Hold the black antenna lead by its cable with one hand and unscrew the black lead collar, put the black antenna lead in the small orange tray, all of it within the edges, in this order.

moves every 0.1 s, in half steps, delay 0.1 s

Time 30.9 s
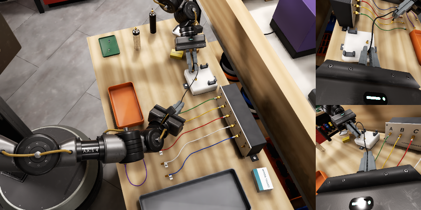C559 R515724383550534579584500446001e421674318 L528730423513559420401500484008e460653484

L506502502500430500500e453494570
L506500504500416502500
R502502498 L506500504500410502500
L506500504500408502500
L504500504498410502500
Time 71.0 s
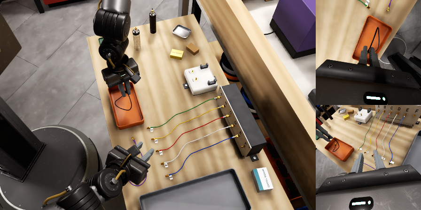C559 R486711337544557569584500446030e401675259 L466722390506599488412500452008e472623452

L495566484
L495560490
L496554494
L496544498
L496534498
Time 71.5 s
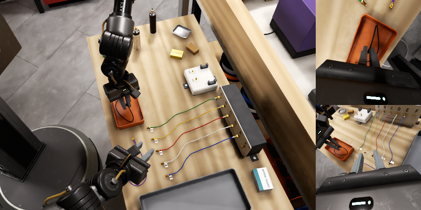C559 R486711337544557569584500446030e401675259 L465737387506599488412500452008e474635447

L498518500
hold
L500500500
hold
hold
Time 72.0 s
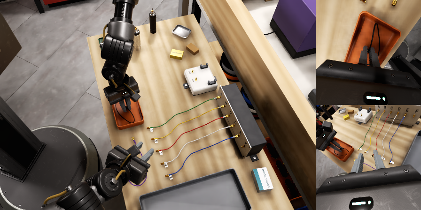C559 R486711337544557569584500446030e401675259 L465740387507599488412500452008e474639446

hold
hold
hold
hold
hold
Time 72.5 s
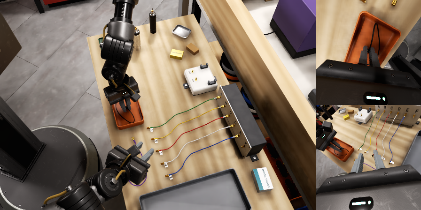C559 R486711337544557569584500446030e401675259 L465740387507599488412500452008e474639446

hold
hold
hold
hold
hold
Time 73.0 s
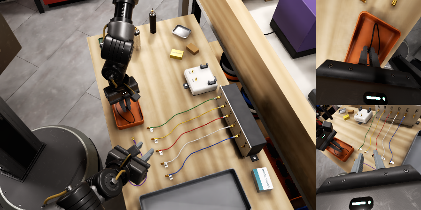C559 R486711337544557569584500446030e401675259 L465740387507599488412500452008e474639446

hold
hold
hold
hold
hold
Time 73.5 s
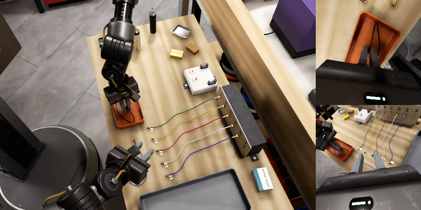C559 R486711337544557569584500446030e401675259 L465740387507599488412500452008e474639446

L498500506
L495502512
L495502514
L497502512500500500516
hold
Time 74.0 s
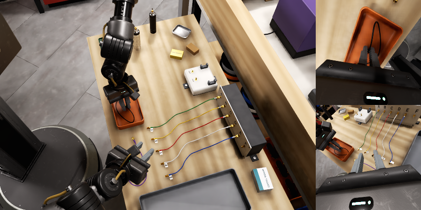C559 R486711337544557569584500446030e401675259 L465740389507599488412500452008e474639447

hold
hold
L498496500
L498482502e500482500
L498462504e502466504
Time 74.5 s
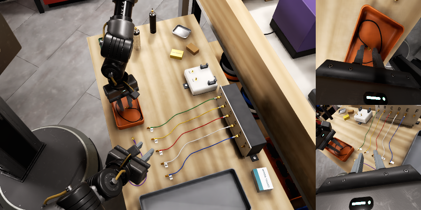C559 R486711337544557569584500446030e401675259 L464740389507599488412500452024e474639448

L498434508e498444508
L496410508
L496396508
L496394504
L498414502
